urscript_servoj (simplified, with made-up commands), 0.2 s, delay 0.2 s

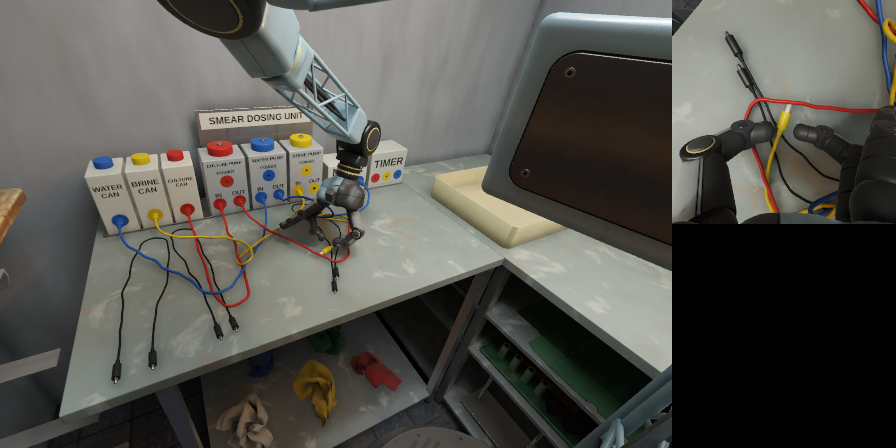R joints -28 95 -52 102 -76 -76 78, 588 -53 832, -9 35 -93, 93 37 5, 22, tips 0 -24 158, 30 121 160, 0 22 160, -30 125 157. Torso joints 802. Camera 118 391 1332, 59 -58 -56, -67 -74 7
servoj([-0.4923, 1.6655, -0.9026, 1.7771, -1.3292, -1.3186, 1.3625])
rq_move(218)
set_thumb([0.000, -0.024, 0.158])
set_index([0.030, 0.121, 0.160])
set_middle([0.000, 0.022, 0.160])
set_ring([-0.030, 0.125, 0.157])
set_torso([0.802])

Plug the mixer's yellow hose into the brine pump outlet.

servoj([-0.4830, 1.6965, -0.8809, 1.7409, -1.3061, -1.2869, 1.3652])
set_index([0.030, 0.125, 0.157])
set_ring([-0.030, 0.124, 0.157])
